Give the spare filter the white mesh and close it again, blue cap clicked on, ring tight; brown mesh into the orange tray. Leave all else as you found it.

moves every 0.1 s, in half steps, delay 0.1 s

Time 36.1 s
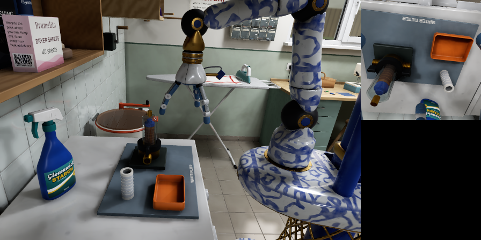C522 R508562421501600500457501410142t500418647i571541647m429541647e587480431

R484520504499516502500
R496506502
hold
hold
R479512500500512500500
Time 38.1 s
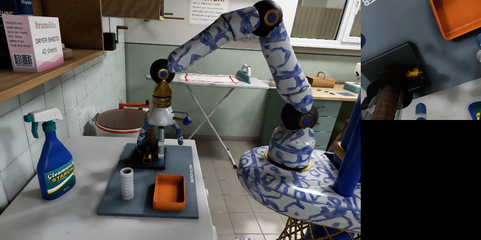C522 R489596420500600500419500441142t500418647i571541647m429541647e559491430

R504532500
R525516501499492502500
R550506505500482500500
R570498519500474500500
R576498536500470500500
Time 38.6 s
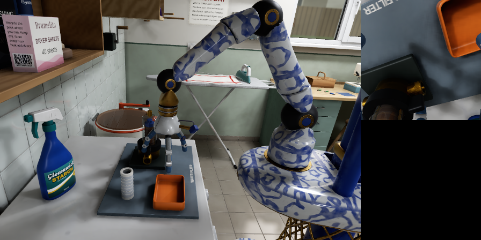C522 R498600422500600500426500433142t500418647i571541647m428542646e563488432

R572498555500466500500
R563500571500466500500
R544500585501468498500
R527500594501468498500m501498501
R502500598501468498500
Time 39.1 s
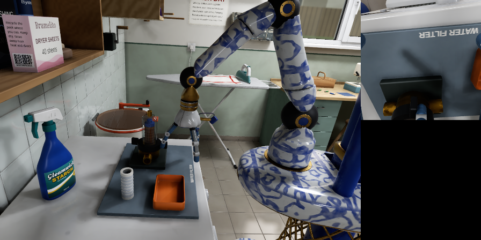C522 R512600441499600500449499414142t500418647i571541647m429542646e574484438

R482500596501468498500
R461500588500468500500m501497501
R444500578502468501500
R429500561502468501500m499498500
R429498540502472501500
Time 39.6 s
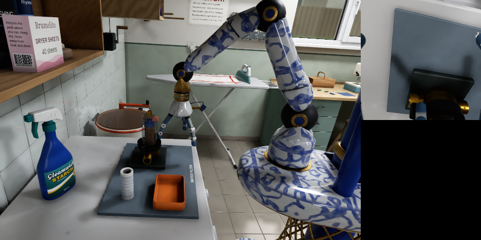C522 R499600463501600499480499402142t500418647i571541647m431539648e565489448

R484490504502494501500m498500499
R544480472502520501500m498501499
R572474442502532501500
R564476428500534500500m500501500
R544482415500536500500
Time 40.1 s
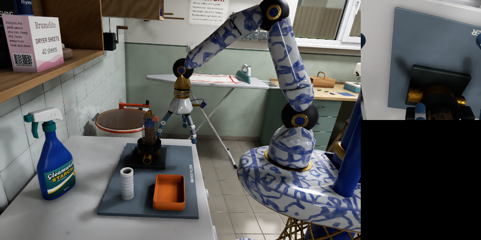C522 R509595453499600500462500407142t500418647i571541647m429540647e573485443

R528484407498536499500m500501500
R507486403499534497500
R488486403499534497500
R465490408498534499500
R447496419498534499500
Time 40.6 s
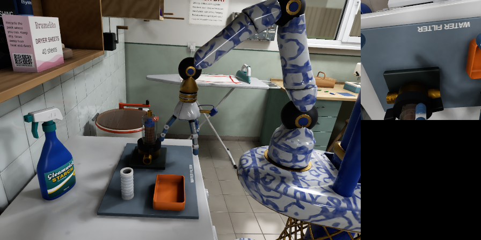C522 R506592428500600500435500424142t500418647i571541647m429541647e575483435

R434504439498532499500
R433514460497528501500
R454532480499518502500
R482546495
R517534507499494502500
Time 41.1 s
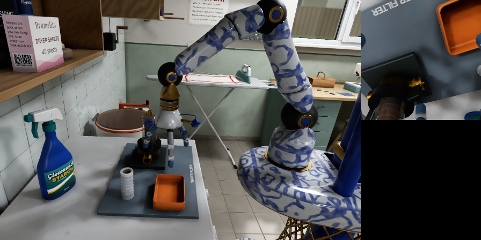C522 R495599420501600500424501435142t500418647i571541647m429541647e562489432

R546512520499482502500
R567500540499472502500
R573500562500466500500
R561500583500464500500
R542498596500464500500m501498500
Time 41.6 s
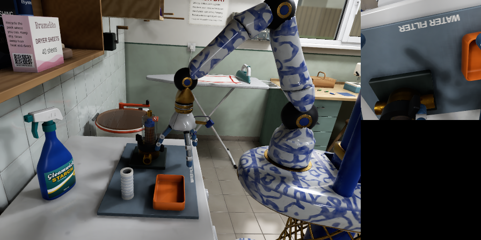C522 R509600433499600500441499419142t500418647i571541647m428542646e573484436

R515498603501466498500
R491500605501466498500
R464502599501464498500
R445500588502464501500
R426500568502466501500m499498500
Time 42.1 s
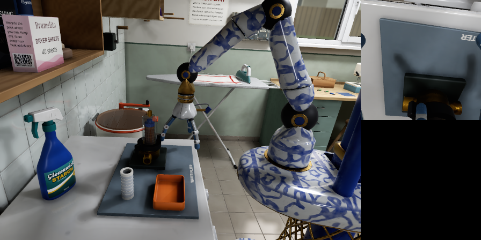C522 R505600458500600499470499404142t500418647i571541647m430541647e569487447

R426498545502470501500
R479490509502494501500m498499500
R543480474502518501500
R571474444501532503500m499501500
R562476427500534500500m500501500
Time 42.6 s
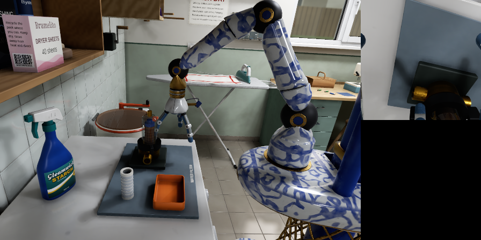C522 R506596456499600500468500405142t500418647i571541647m428540647e571486446

R544482415501536498500
R529484406501536498500
R507486403498534499500
R487486405498534499500
R464490410498534499500
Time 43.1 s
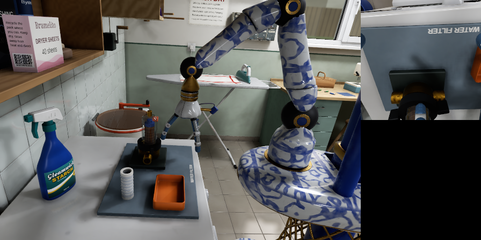C522 R510592435499600500443500418142t500418647i571541647m429541647e577482436

R447496419498534499500
R435506440498532499500
R433514460498528499500
R453532478499518502500
R481546494
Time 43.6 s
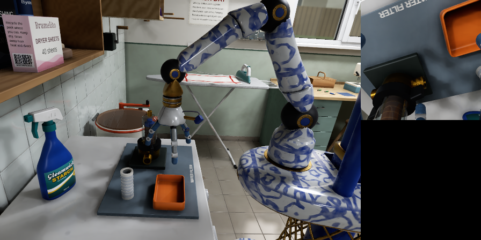C522 R495595421501600500424501435142t500418647i571541647m429541647e563488433

R518534508499494502500
R546512520499482502500
R567500540499472502500
R573498562500466500500
R561500583500464500500m501499501
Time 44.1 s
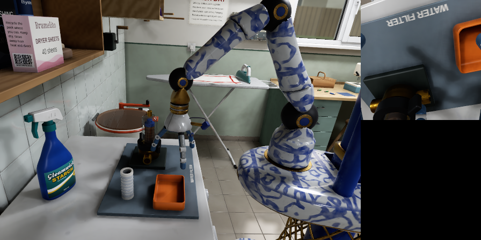C522 R506599428499600500436499423142t500418647i571541647m428542646e570485436

R542500596500464500500m502499501
R517500604501466498500
R491500605501466498500m502498501
R464500599501464498500
R445498588502464501500
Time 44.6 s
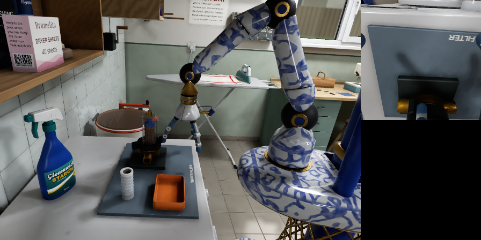C522 R509599454500600499464499407142t500418647i571541647m431542647e572485445

R426500568502464501500m499498500
R421500549502468501500
R446500527502480501500m497499499
hold
R498498499m498501499
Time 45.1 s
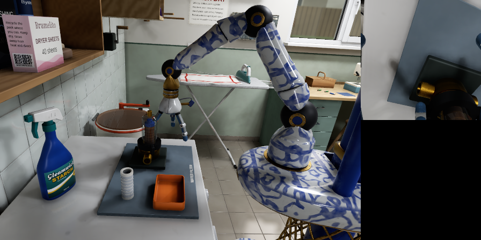C522 R495599465500600500486500401142t500418647i571541647m430539647e562492453

Rm498501499
Rm499502499
hold
Rm498502499
R499500497m498502499
hold
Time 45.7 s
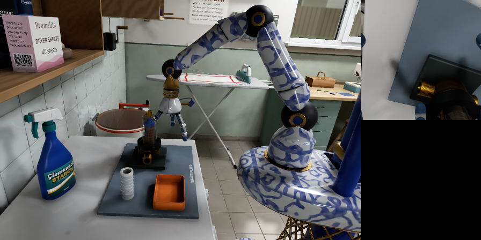C522 R495599465500600500485500401142t500418647i571541647m429540647e562492452

hold
hold
R533488482500514500500m498502499
R565478463500526500500
R577474442500534500500m500501500
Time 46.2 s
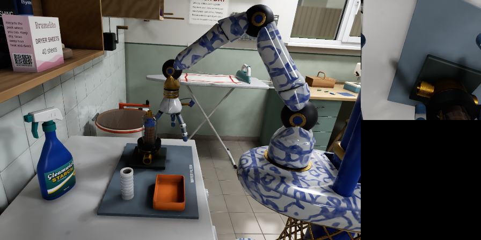C522 R501597461499600500477500403142t500418647i571541647m428542646e568488449

R563478430498534499500m501500501
R543482416499534497500m501499501
R528484407499534497500
R506486404499534497500
R486486404498534499500
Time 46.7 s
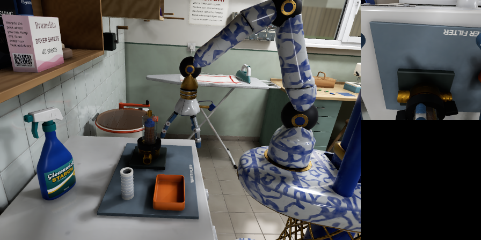C522 R511593442499600500451500413142t500418647i571541647m428541647e578482438

R465490408498534499500
R449496420498534499500
R434504439498532499500
R432514459500528500500
R452532479499518502500
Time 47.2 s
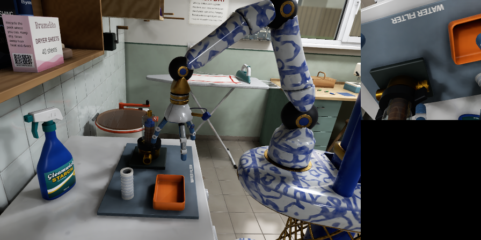C522 R497592421501600501426501433142t500418647i571541647m428541647e566487434

R482546495499508502500
R518534508499494502500
R546514520499482502500
R567500540499472502500
R573498562500466500500
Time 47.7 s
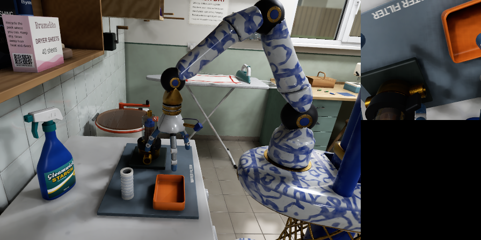C522 R503599424499600500431500428142t500418647i571541647m428542646e567486436

R559498582500464500500m501499500
R542500596501464498500
R517500604501466498500m501498500
R492500606501466498500
R464500599500464500500
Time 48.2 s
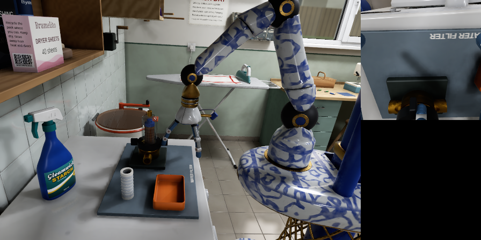C522 R511599449500600499458499409142t500418647i571541647m430542646e574484443

R443500587500464500500
R426500568502466501500
R428498546502470501500m499499500
R480490507502492501500m498499500
R541480473502518501500
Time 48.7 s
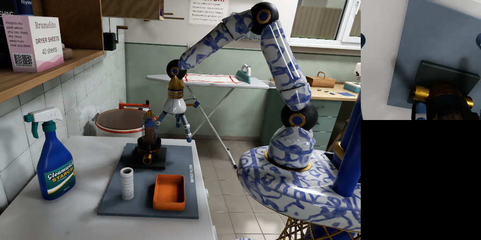C522 R497599464501600499483499401142t500418647i571541647m430540647e565490452

R571474444502532501500m499501500
R564476428502536501500m500501500
R543482416500536500500
R528484407498536499500
R507486403499534497500
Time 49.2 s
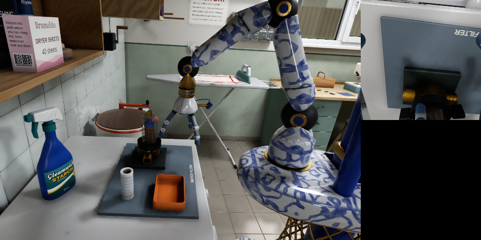C522 R511593445499600500453500412142t500418647i571541647m429541647e578483440

R487488403499534497500
R465490408498534499500
R448496417498534499500
R436504438498532499500
R432514459499528502500
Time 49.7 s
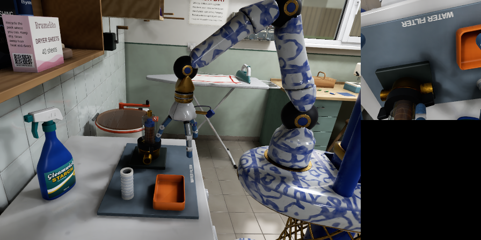C522 R503591424500600500431501428142t500418647i571541647m429541647e569485435

R452532479499518502500
R481546494
R518534508499494502500
R548512521499482502500
R566500542499472502500
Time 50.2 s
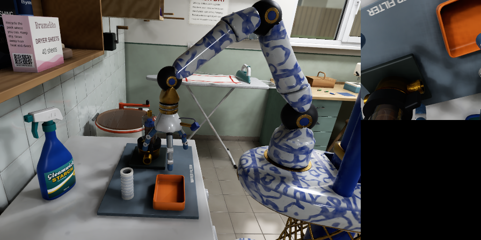C522 R499598422500600500427500432142t500418647i571541647m428542646e565488435

R571500561500466500500
R561500583500464500500
R544498597501464498500
R517498604501466498500m501498501
R491500605501466498500
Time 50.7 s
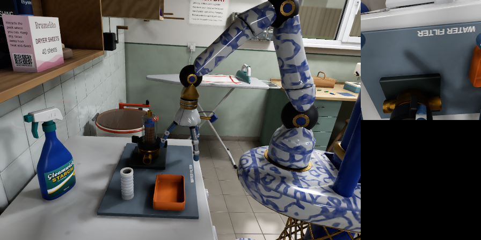C522 R512598441500600500450499414142t500418647i571541647m428542646e575484442

R464500599500464500500m501498501
R445500588500464500500m501498500
R426500568502464501500
R419500548502468501500m499499499
R445500524502480501500m497499499
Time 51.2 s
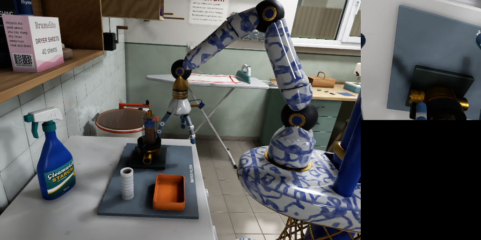C522 R497598464501600499483499402142t500418647i571541647m431540647e565491453

R480500507m497500499
Rm499501500
hold
R500496500t500503500i498499500m503499500
R504480500t500509500i493496500m508496500
